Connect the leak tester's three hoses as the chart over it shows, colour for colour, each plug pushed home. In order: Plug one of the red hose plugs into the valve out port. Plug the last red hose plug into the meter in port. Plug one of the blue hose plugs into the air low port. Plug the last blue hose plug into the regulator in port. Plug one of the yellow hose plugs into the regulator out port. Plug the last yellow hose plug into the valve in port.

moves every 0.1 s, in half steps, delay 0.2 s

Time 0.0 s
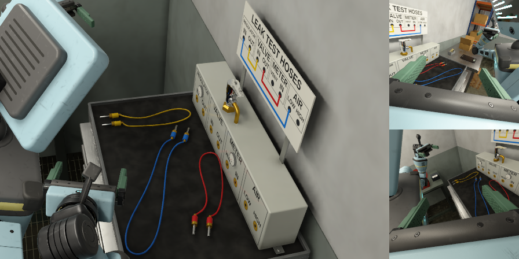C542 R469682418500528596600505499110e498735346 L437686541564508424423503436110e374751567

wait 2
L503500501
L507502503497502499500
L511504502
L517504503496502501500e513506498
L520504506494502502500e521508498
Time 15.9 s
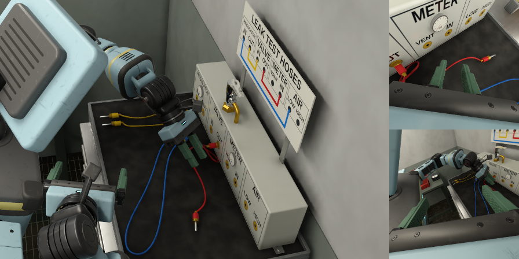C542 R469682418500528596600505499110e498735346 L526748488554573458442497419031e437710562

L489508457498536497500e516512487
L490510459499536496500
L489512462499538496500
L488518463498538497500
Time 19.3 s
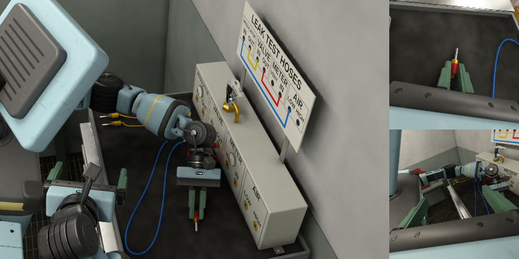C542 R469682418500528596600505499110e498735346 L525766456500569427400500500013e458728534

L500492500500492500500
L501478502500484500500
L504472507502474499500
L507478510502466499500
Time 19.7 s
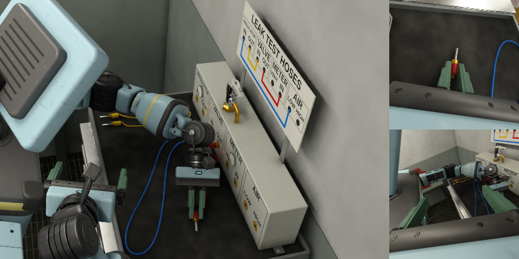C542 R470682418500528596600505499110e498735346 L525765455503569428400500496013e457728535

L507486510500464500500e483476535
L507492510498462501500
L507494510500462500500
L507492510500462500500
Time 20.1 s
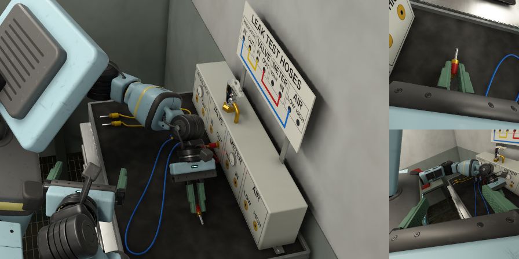C542 R469682418500528596600505499110e498735346 L526761457521570431404500471013e454724542

L505494511500462500500
L506496513500462500500
L506496513500462500500
L504498514500462500500
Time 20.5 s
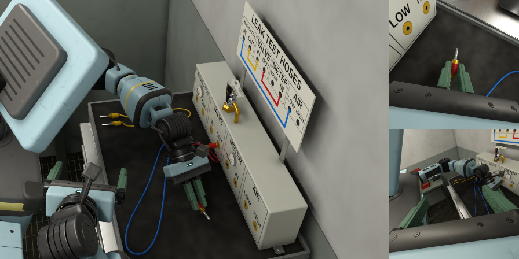C542 R469682418500528596600505499110e498735346 L528759460540569440417501445013e451718547

L504498514500462500500
L505498516500462500500
L505496516500462500500
L504496517501460502500
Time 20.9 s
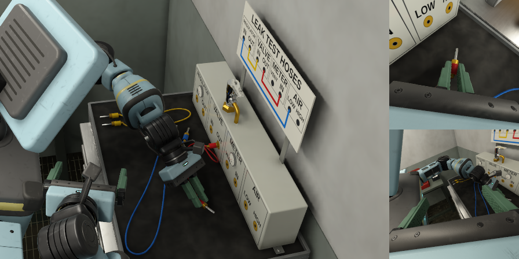C542 R469682418500528596600505499110e498735346 L529759463556569454436501423013e450714549

L503498515501460502500
L503498515500462500500
L501498516500462500500
L502498518500462500500e514498481
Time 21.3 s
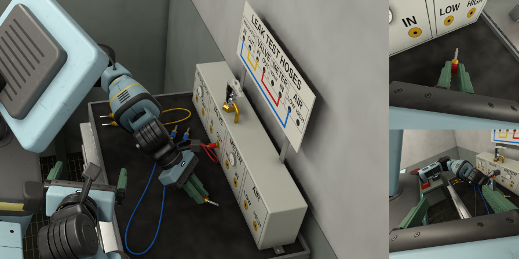C542 R469682418500528596600505499110e498735346 L530758466567569473461502408013e452715547

L501496516500462500500e516494477
L501496516500462500500
L500498514501462502500
L499498517501462502500
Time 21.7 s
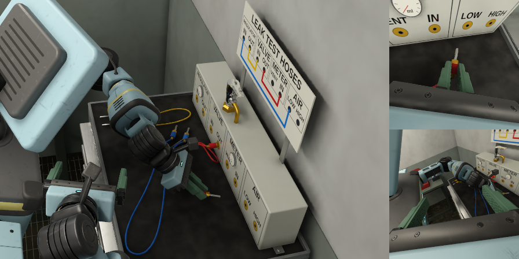C542 R469682418500528596600505499110e498735346 L530757470572569493489501401013e454715543

L498496516500462500500
L498498516502466499500
L500498512502474499500
L500498507500482500500
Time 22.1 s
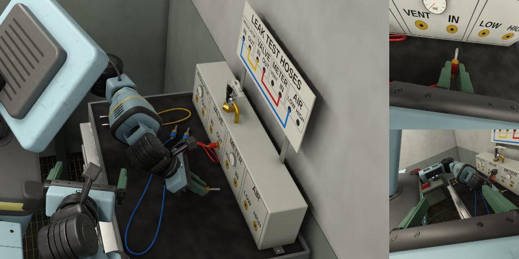C542 R469682418500528596600505499110e498735346 L530756474571569513517501401013e458716537

hold
L498500501500498500500
hold
hold
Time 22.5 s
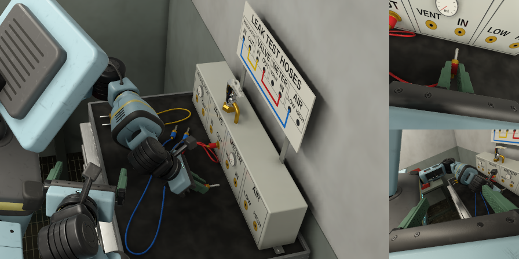C542 R469682418500528596600505499110e498735346 L530756475569569521528502404013e460716534

L515500505
L530500509499500503500
L535500510
L535500510e504492492
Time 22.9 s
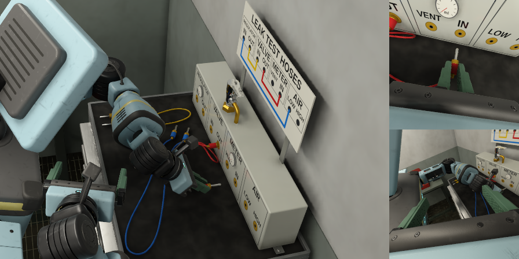C542 R469682418500528596600505499110e498735346 L532756476569569522528502404013e460716534

L530500509
L524500508
L520500506
L518500505
